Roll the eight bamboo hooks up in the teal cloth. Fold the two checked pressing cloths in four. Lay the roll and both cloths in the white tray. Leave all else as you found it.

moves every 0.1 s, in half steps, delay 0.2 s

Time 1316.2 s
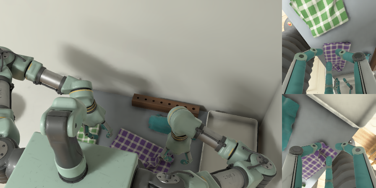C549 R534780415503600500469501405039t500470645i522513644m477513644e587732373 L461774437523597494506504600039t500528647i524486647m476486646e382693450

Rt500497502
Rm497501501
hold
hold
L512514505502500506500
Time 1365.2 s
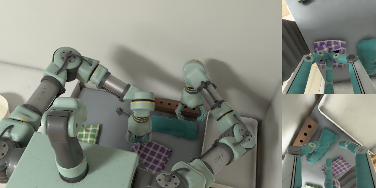C549 R549769457507600498486499401060t500462647i533519647m467519647e574726396 L499776429492600502503499600002t500510643i507495643m492496643e441693447

L541524474504500506500
L537526478504500506500
L535526480504500506500
L533528481502500506500
L531530481502500506500
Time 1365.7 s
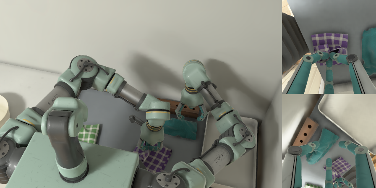C549 R549769457507600498485499401060t500462647i533519647m467519647e574726396 L508782424487599503503497600002t500510643i507495643m492496643e453697441

L525530483502500506500
L517522487
hold
hold
L498498498500500500500
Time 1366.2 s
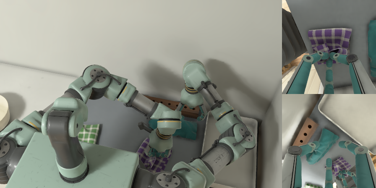C549 R549769457507600498485499401060t500462647i533519647m467519647e574726396 L513788421483598504503496600002t500510643i507495643m492496643e461702436

hold
hold
hold
L506500496500498500500
L514502495502496500500
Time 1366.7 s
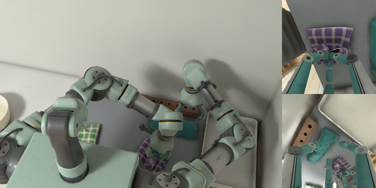C549 R549769457507600498486499401060t500462647i533519647m467519647e574726396 L513788421483598504503497600002t500510643i507495643m492496643e461702436

L520504491502494500500
L520504491502494500500
L518506491502492498500
L514508493502492498500
L512508495502492498500
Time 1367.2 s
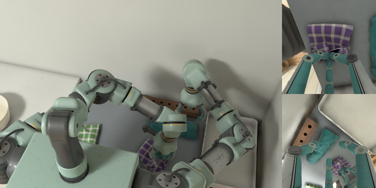C549 R549769457507600498485499401060t500462647i533519647m467519647e574726396 L517789420482598504499496600002t500510643i507495643m492496643e464703433

L510510494500494500500
L508510494500494500500
L506512494500494500500
hold
hold
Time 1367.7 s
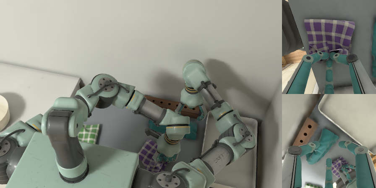C549 R549769457507600498485499401060t500462647i533519647m467519647e574726396 L520791419482598504494495600002t500510643i507495643m492496643e467706431

L498498498502498498500
hold
hold
L498498500500500500500
hold
